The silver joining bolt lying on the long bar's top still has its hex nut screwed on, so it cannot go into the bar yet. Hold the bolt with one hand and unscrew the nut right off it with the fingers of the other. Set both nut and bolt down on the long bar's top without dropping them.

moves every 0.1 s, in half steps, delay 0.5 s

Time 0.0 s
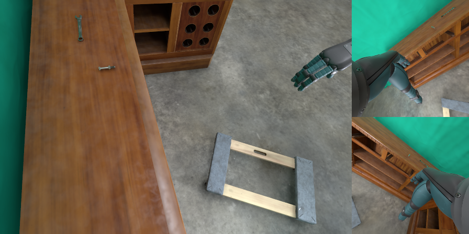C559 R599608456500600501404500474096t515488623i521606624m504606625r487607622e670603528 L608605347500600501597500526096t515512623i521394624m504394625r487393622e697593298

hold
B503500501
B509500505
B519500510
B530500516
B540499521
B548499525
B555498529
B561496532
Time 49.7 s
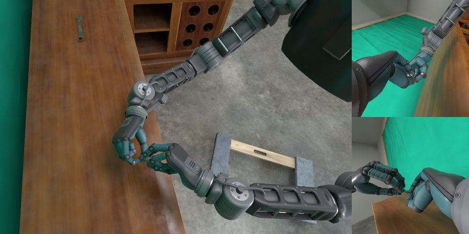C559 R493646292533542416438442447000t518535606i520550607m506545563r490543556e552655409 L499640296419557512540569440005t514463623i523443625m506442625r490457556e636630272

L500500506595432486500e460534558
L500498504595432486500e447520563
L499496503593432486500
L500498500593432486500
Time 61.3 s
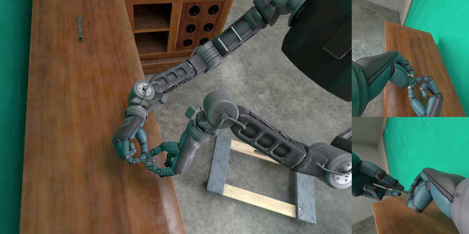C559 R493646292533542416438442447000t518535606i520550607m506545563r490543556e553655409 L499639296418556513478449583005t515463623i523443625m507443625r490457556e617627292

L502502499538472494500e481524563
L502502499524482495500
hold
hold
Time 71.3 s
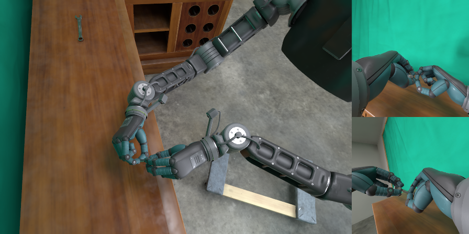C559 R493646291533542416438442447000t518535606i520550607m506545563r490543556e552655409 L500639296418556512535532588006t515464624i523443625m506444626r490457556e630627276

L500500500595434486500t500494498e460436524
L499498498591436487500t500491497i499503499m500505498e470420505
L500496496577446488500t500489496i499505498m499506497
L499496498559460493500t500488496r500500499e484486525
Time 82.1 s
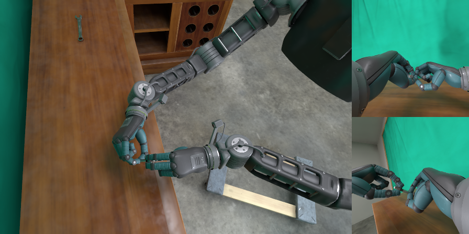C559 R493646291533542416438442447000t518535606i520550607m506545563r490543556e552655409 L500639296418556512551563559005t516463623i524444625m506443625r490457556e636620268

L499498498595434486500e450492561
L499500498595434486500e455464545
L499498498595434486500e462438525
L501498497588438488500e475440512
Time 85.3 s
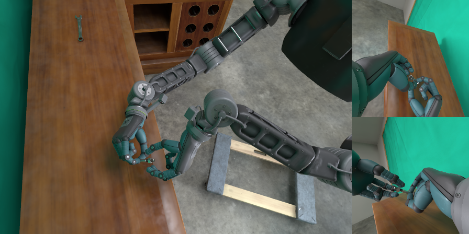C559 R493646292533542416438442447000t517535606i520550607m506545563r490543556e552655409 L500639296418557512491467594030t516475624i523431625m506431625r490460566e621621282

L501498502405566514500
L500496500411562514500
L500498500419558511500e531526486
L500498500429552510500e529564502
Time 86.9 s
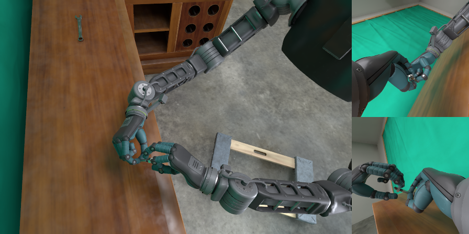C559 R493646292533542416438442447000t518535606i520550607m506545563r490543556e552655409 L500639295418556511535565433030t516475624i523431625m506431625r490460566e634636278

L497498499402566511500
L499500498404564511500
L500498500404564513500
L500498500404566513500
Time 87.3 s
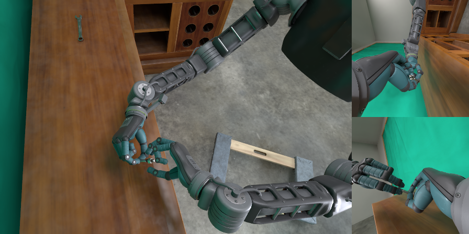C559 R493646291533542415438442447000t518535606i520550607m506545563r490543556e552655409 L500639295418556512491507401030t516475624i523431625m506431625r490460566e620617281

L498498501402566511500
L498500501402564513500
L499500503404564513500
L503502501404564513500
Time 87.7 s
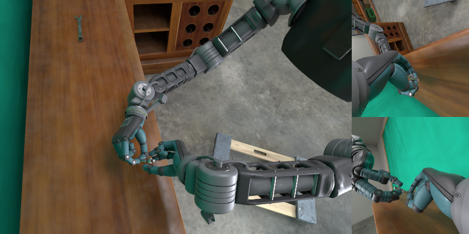C559 R493646292533542416438442447000t518535606i520550607m506545563r490543556e552655409 L500639295418556512452444433030t516475624i523431625m506431625r490460566e613602288

L501500504404566513500e519490471
L501500504404566513500
L500500504429550510500
L501502502465524505500
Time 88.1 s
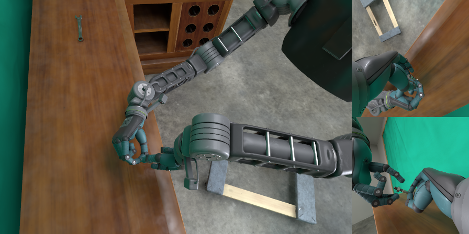C559 R493646292533542416438442447000t518535606i520550607m506545563r490543556e552655409 L500638294418556512444417499030t516475624i523431625m506431625r490460566e613598287

hold
hold
hold
L502502499503498501500t499490500i500511500m500511500
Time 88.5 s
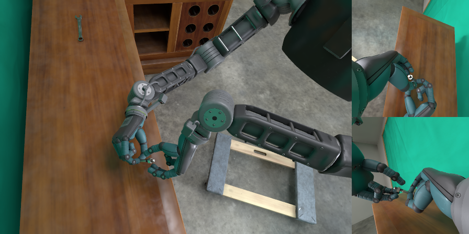C559 R493646292533542416438442447000t518535606i520550607m506545563r490543556e553654408 L500639295419557512473444579030t516475624i523431625m506431625r490460566e618594280

L503502501
L503502501504496499500t500490500i500510500m500510500
L500500500504496499500t500498500
L500500500504496500500t500498500i500501500
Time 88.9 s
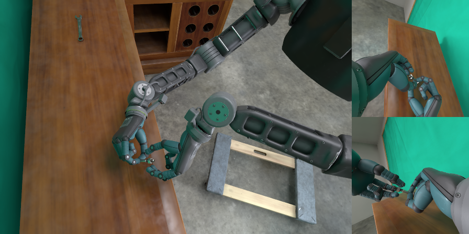C559 R493646292533542416438442447000t518535606i520550607m506545563r490543556e553654408 L500639295419557512478451584030t516475624i523431625m506431625r490460566e618594280

L500500500504498500500t501498499i500502499m500501499
L500500500504498499500t501492497i499504498m500503498r500500497
L499498498508496499500t502488496i499507498m499505498
L499498498525482497500m499505498r500500497
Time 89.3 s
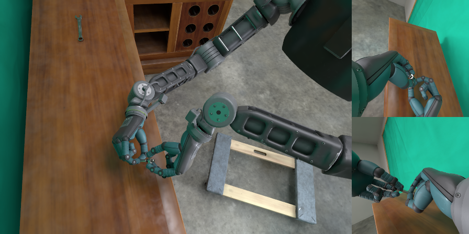C559 R493646292533542416438442447000t518535606i520550607m506545563r490543556e553654408 L500639295418556512477449583010t515466624i524441625m506441625r490460566e618594280

L499498498547468493500i499508498r500500497
L499498498569452489500t501489497i498508497m500504498
L499500498585442487500i498508497m500504498r500500497
L501500497594436488500m500505499r500499497
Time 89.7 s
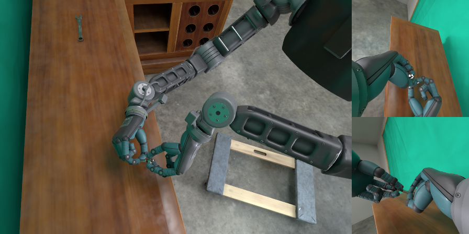C559 R493646292533542416438442447000t518535606i520550607m506545563r490543556e553654408 L500639295418557512475447581007t515465623i524442625m506443624r490460564e618594280

L501500497596434487500
L501500497596434487500t500489496r500499497
L500502500596436487500
L502502499596436487500t500490497r500499498
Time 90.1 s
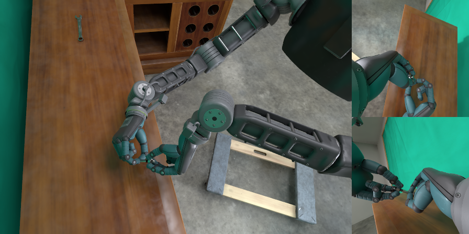C559 R493646291533542416438442447000t518535606i520550607m506545563r490543556e553654408 L500639295418557512454425547004t516463623i524443625m506445624r490460561e615597284

L502502499596434487500m500503498
L502502499596434487500t499491497i499507498r500499499
L503502501596434487500t499491497i499506498m501503499
L503502501596436489500t499492497m501502499
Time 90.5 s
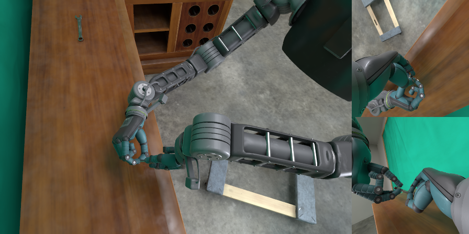C559 R493646291533542416438442447000t518535606i520550607m506545563r490543556e553654408 L500639295418556512443424468004t516463623i524444625m506445625r490458557e613602288

L503502501596434489500
L503502501595434490500t500493498i498504499
L503502503595434490500t500492498
L504502505596434489500t500491497i498505498
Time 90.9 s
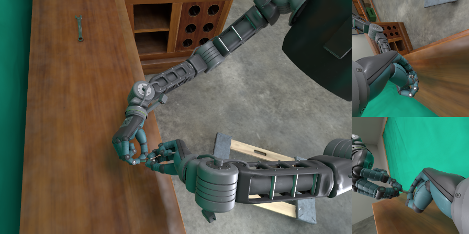C559 R493646291533542416438442447000t518535606i520550607m506545563r490543556e553654408 L500639295418557512464465414004t515464624i524444625m505445624r490457556e615608285

L504500505593438491500
L502500506570452493500t500492497i499505498m500503499
L502498506545468496500t500493498
L500498504532478499500t501491497i499506498
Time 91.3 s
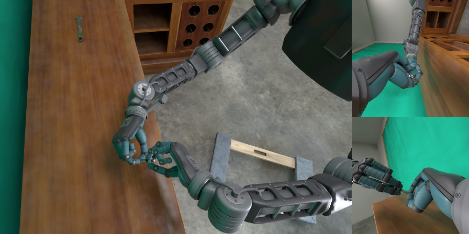C559 R493646291533542416438442447000t518535606i520550607m506545563r490543556e553654408 L501639295419557512514539409005t515464624i524444625m506445624r490457555e630632279

L500498504527480498500t501490497m500504498
L501500508526480496500
L502496510529480498500e505414438
L502496506535478497500e495388440
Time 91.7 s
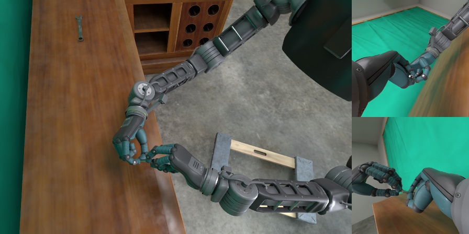C559 R493646292533542416438442447000t518535606i520550607m506545563r490543556e553654408 L501640296419557512545575451005t515464624i524443625m506444624r490457555e638641279

L501500502543472495500
L502502499547466493500e484430480
L503504501550464492500t500492497m500503499
L501500502565456491500
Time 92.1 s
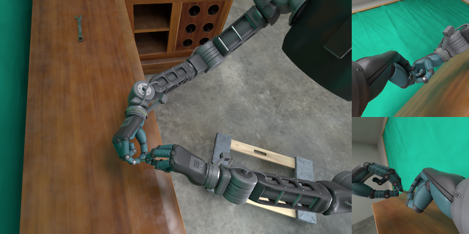C559 R493646292533542416438442447000t517535606i520550607m506545563r490543556e553654408 L501639296419557512554582479005t515464624i524444625m507444624r490457555e642633270

L499498503581444489500e471500519
L500500506592436484500
L500500504594434484500t501490497i498507498m499504498e455506538
L501500502595434486500m499505498
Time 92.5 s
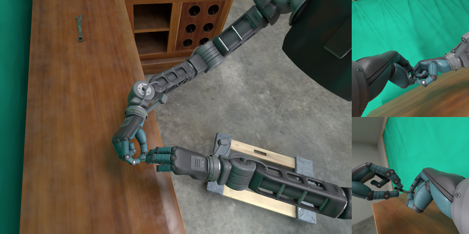C559 R493645292533542415438442447000t517535606i520550607m506545563r490543556e553654408 L500639296418556512557582511005t515464624i524444625m507444624r490457555e640620266

L499498503595434486500t501490497e448512554
L499500503597434485500
L498498501595434486500t500491498m500503499e448502560
L500498500595434486500t500492498i498506498
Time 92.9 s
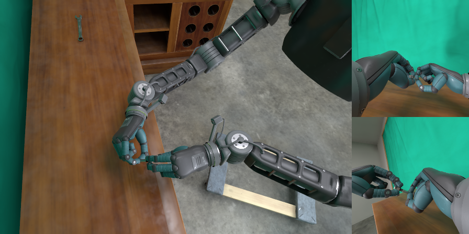C559 R493646292533542416438442447000t518535606i520550607m506545563r490543556e553654408 L500639296418556512544548576005t515464623i524444625m507444625r490457555e632620271

L499500498595434486500t500493498
L500502500595434486500t500495498i499505498m501502499e461462538
L500502500593436486500t499497499i499504498m501501499r500500501e468438516
L500496496577446490500t499498500i499503499r500501503
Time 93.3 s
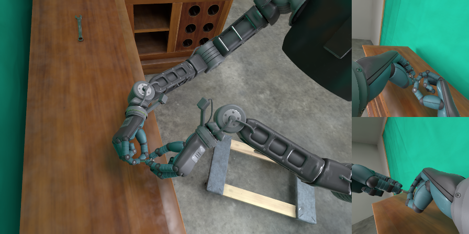C559 R493646292533542416438442447000t518535606i520550607m506545563r490543556e553654408 L500639296418556512503483598004t515463623i524444626m506445625r490457555e622623282

L499494498559458493500t499496499m500501500e480494533
L500496500548466492500t500494498i499504499e477520558
L500500500547470493500t501495499e472524573
L501504497535476495500t500497499i499504498m500501499r500500501e481518556
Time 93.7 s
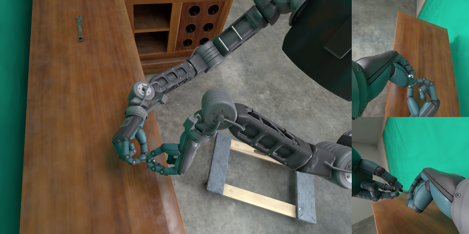C559 R493646292533542416438442447000t518535606i520550607m506545563r490543556e553654408 L500639296418556512460429558005t515464624i524444626m506445625r490457555e614616290

Lt500498499r500500502
L501500497502496499500t500498499i500502499r500501502
Lt501496499r500501502
Lt501492498i499504499m500502499
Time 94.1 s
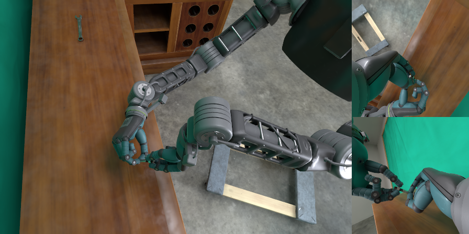C559 R493645292533542416438442447000t518535606i520550607m506545563r490543556e553654408 L500638296418556512444417510006t514464624i524443626m506444625r490458558e609617300

Lt500496499i499502499m500501499r500499500
L500500500498502501500t500501500i499500500m500499500r500499499
L500500500496504501500t500504500i500498500m500498500
L500500500494504500500t500505500i500496500m500495500e503500492
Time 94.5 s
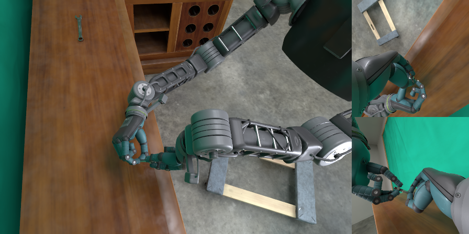C559 R493646291533542416438442447000t518535606i520550607m506545563r490543556e553654408 L500639295418556512443418496007t514466624i524444625m506444625r490459560e608618303

Lt500511500i500488500m500487500r500501502
L500498500496502501500t500507500r500501504
L500500500484512502500m500493501r500501504e508500482
L500500500463526505500i500498500r500501503e518502463
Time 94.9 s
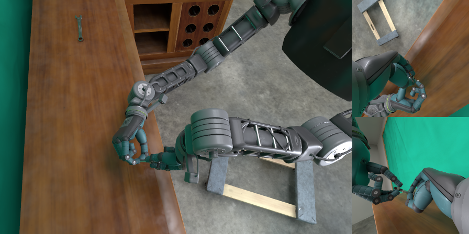C559 R493646291533542416438442447000t518535606i520550607m506545563r490543556e553654408 L500638295418556512443418497008t514466624i524443625m506443625r490458560e608618303

L500498500441540507500r500501502e526496445
L501502502423554510500r500500502
L501502502412562512500e534516449
L500504504408566511500
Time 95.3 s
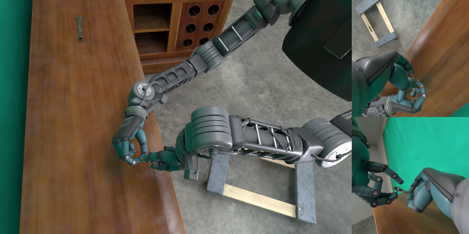C559 R493646292533542416438442447000t518535606i520550607m506545563r490543556e553654408 L500638296418556512444417501029t514475624i524432625m506431625r490459563e609618301

L501500502404566513500
L501500502404566513500e546502440
L501500502405566514500t501500500
L501500502405566514500
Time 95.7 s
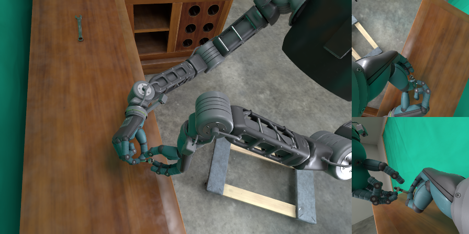C559 R493646291533542416438442447000t518535606i520550607m506545563r490543556e553654408 L500638295418556512457427553030t514475624i524431625m506431626r490460566e615620291

L501502504407566514500e551482442
L501500502407566514500
L502498499405566514500
L502498499405566514500
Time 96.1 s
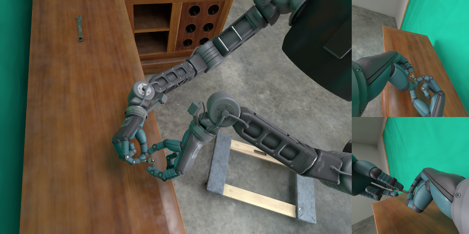C559 R493646292533542416438442447000t518535606i520550607m506545563r490543556e553654408 L500639296419557512499479598029t514475624i524431625m506431626r490460566e624620279

L500500500409564513500e534482470
L500498500417560512500e530508482
L498496501425554511500e530554499
L499500498440542510500e525586516
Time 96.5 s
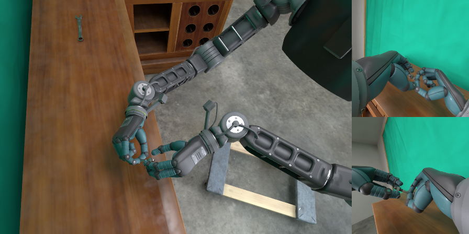C559 R493646292533542416438442447000t518535606i520550607m506545563r490543556e553654408 L500639296418557512542544580030t515475624i524431625m506431626r490460566e633617269

L499500496453532507500
L499498492462526506500e507604553
L499500492463524505500e498590558
L502502495460528507500e489558549
